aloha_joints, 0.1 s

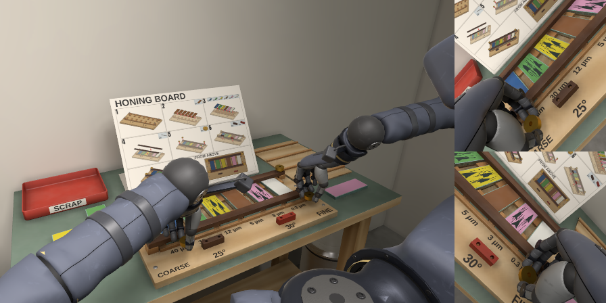R joints 110 45 -103 128 66 -70 75, 470 -103 57, 0 0 -100, 97 26 0, 19, tips 14 29 124, 21 63 125, 4 64 125, -12 58 122, -28 60 110. L joints 86 72 -76 135 66 -75 53, 447 232 55, 0 1 -100, -98 21 0, 19, tips 15 -30 124, 21 -63 126, 3 -66 125, -13 -58 121, -28 -60 109. Torso joints 577. Base. Camera -65 405 496, 81 -41 -41, -45 -89 1
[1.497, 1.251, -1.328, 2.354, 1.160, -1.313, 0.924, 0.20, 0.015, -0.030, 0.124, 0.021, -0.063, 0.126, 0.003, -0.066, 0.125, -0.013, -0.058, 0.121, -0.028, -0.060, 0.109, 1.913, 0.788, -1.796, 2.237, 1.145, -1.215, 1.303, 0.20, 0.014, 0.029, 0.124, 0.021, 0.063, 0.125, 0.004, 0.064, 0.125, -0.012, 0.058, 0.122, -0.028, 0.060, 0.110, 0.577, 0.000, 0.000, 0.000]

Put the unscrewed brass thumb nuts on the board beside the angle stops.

[1.450, 1.270, -1.356, 2.364, 1.130, -1.231, 0.860, 0.05, 0.016, -0.043, 0.120, 0.020, -0.053, 0.123, 0.004, -0.061, 0.123, -0.013, -0.058, 0.121, -0.028, -0.060, 0.109, 1.885, 0.702, -1.811, 2.260, 1.075, -1.355, 1.578, 0.05, 0.016, 0.043, 0.120, 0.021, 0.055, 0.123, 0.004, 0.059, 0.124, -0.012, 0.058, 0.122, -0.028, 0.060, 0.110, 0.577, 0.000, 0.000, 0.000]
